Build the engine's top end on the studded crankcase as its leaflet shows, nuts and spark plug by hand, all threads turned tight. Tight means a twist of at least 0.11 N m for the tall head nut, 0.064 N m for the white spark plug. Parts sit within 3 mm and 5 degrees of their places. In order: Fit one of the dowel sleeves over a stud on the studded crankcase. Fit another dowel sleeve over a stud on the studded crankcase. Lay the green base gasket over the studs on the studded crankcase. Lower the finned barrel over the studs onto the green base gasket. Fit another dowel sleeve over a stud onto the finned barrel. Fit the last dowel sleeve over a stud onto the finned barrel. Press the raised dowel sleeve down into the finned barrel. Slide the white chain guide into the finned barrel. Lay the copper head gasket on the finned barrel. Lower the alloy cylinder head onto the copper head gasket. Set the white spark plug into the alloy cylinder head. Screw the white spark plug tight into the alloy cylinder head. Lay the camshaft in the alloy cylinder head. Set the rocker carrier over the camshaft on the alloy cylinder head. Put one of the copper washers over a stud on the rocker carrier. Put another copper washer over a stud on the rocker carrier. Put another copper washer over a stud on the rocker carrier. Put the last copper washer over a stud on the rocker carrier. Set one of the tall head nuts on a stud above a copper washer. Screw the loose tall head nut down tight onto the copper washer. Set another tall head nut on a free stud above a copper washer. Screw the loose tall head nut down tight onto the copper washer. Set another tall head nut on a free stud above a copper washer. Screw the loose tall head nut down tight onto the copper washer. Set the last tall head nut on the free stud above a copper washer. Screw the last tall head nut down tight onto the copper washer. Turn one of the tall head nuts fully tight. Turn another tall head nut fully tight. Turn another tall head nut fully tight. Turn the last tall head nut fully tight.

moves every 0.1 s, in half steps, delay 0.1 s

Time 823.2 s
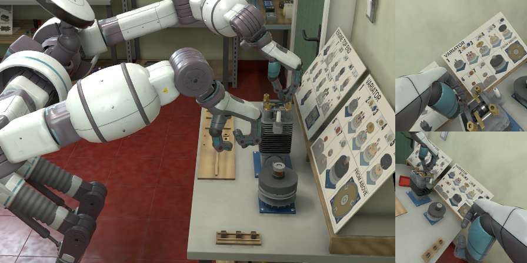C529 R523648499499600500596500529009t524537633i526579635m509554593e394627469 L568660599505600499402505518000t525452652i534431655m507444649e493619711

L502502500500500500500
hold
Lt499480492i498514495m500500501
hold
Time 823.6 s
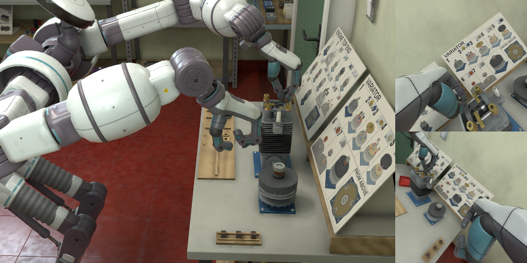C529 R524648499499600500596501529009t524537633i526579635m509554593e394627469 L568660599505600499402505518000t525451652i534431655m507444649e493619711

L502502500500500500500
hold
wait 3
Lt499484494i497507497m501497502
Lt498496498i499499499m501488504
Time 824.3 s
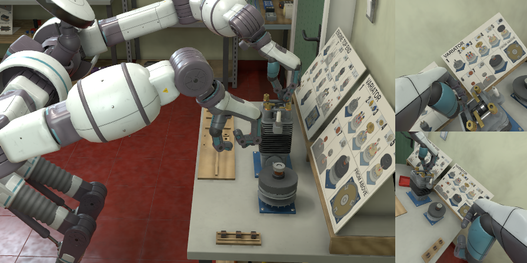C529 R524648499499600500596500529009t524537633i526579635m509554593e394627469 L568660599505600499402505519000t525450652i535435654m507445648e493619711

Lt497508501i501491501m501482505
Lt497511501i499490501m501484505
L506502501t497512502i499490501m501481508
Lt499506501i499493500m502476509
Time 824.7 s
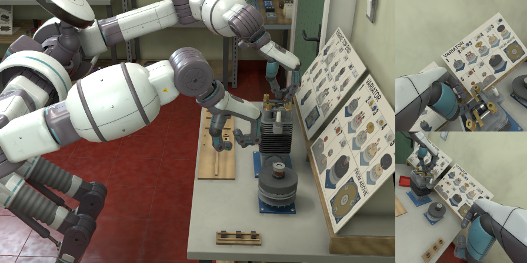C529 R523648499500600500596500529009t524537633i526579635m509554593e394627469 L567660599505600499402505518004t522458653i534426655m508442646e493619711

Li499495500m502472510
Li500499500m502468511
Li500502500m503464512
Lm503461512
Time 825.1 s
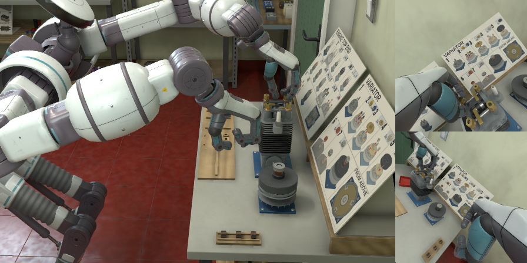C529 R523648499500600500596500529009t524537633i526579635m509554593e394627469 L566660600504600499402505518012t522461653i534420655m508439647e493619711

Li500503500m503458512
Li499504500m503456512
Li499504499m503453512
Lm503451512
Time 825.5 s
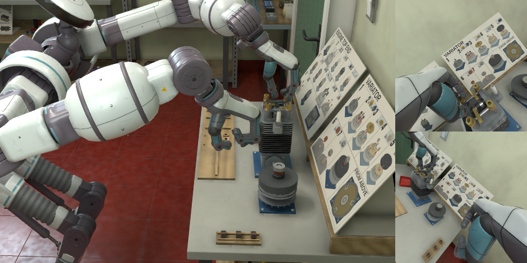C529 R523648499500600500596500529009t524537633i526579635m509554593e394627469 L566660600504600499402504518013t522461653i534421656m508436648e493619711

Li499505499m503450512
L530504498i499505499m503450512
L547504501500498500500i499506498m503449512
L551504502m503447512
Lm502459509
